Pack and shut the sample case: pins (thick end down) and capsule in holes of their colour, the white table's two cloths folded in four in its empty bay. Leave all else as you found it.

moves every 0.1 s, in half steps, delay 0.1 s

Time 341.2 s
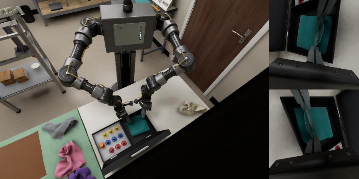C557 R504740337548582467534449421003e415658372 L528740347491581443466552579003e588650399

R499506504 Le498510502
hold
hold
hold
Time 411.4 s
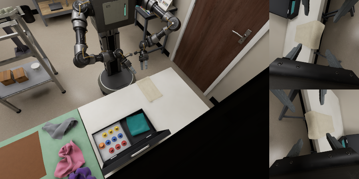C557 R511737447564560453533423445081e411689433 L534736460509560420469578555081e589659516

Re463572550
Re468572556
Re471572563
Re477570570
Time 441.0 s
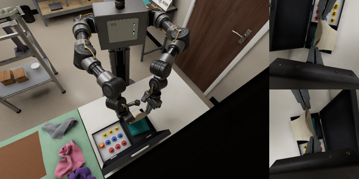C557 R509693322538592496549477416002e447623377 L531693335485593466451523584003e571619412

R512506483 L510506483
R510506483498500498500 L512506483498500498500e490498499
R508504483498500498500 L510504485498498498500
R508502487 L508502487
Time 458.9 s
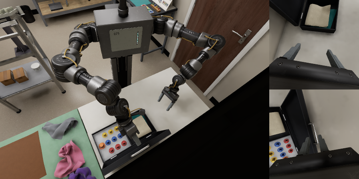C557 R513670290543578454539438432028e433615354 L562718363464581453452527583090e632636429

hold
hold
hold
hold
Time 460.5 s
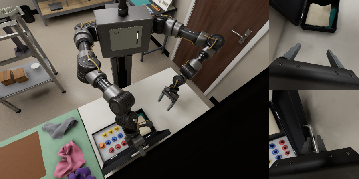C557 R520684278534583455542444429021e456623357 L563720361464581454452526584090e632636429

hold
hold
hold
hold
hold
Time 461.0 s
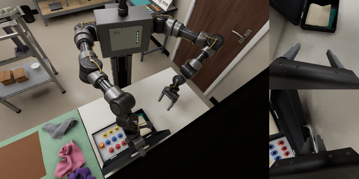C557 R520684278534582455542444429021e456624357 L563720361464581454452526584090e632636429

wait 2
R500498498
hold
R500500500
hold
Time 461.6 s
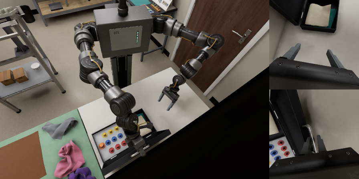C557 R520684277534582455542444429021e457624357 L563720361464581454452526584090e632636429

hold
R500500500500500500497
hold
hold
R500498500500500500497
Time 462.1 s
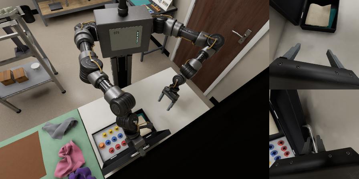C557 R520685277534582455542444429015e457624357 L563720361464581454452526584090e632636429

hold
R500498500500500500497
hold
R500498498500500500497
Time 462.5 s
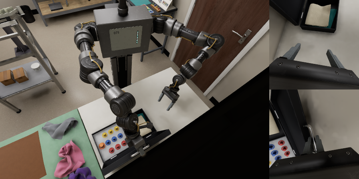C557 R520685278534583456542444428010e457624357 L563720361464581454452526584090e632636429

hold
R501496496498500500497
hold
hold
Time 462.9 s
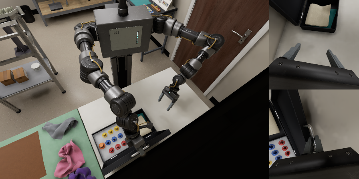C557 R520685278534583455542444428010e457624357 L563720361464581454452526584090e632636429

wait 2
R497494504
R495492509
R489488519498500498500
R484486526496500497500
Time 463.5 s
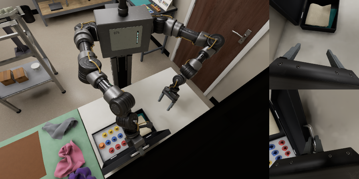C557 R519685279534583455542444428010e452623355 L563720361464581454451526584090e632636429

R482486532
R482486530496498499500
R484486530
R484486530498500498500
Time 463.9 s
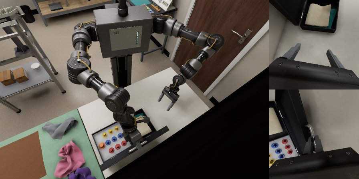C557 R516683285535581453541442430010e441621354 L563720361464581454452526584090e632636429

R484488530496500497500
R482488530
R482490530
R482490530498500498500
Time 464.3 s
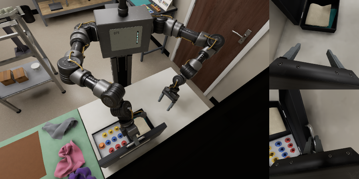C557 R512682291536580452540440431010e433620353 L563720361464581454452526584090e632636429

R482492530496500497500e462490501
R482492532
R482494532496498499500
R482492532
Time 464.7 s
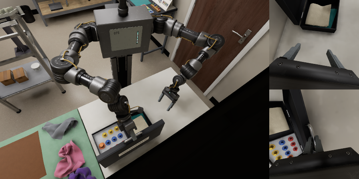C557 R510682295537579450539438432010e427619353 L563720361464581454451526584090e632636429

R482494532498500498500
R482494530498500498500
R484496528
R487494524498500500500
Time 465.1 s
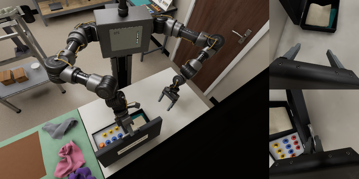C557 R506682301538577449539437433010e421619353 L563720361464581454451526584090e632636429

R492494517498500500500
R495492509
hold
hold
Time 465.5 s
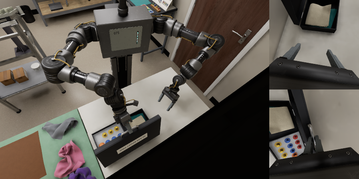C557 R505683303538577448539436433010e420619353 L563720361464581454451526584090e632636429

R494492511
R489496521498500498500
R482498532496500497500
R477502539496498497500
R476504543496498497500
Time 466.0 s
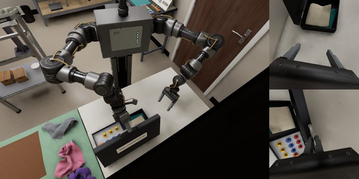C557 R503684307539576447538435434010e416620353 L563720361464581454452526584090e632636429

R474508545496500497500e469504504
R474510543494500497500e471504504
R476512543e471504504
R476514543496500497500e475510503
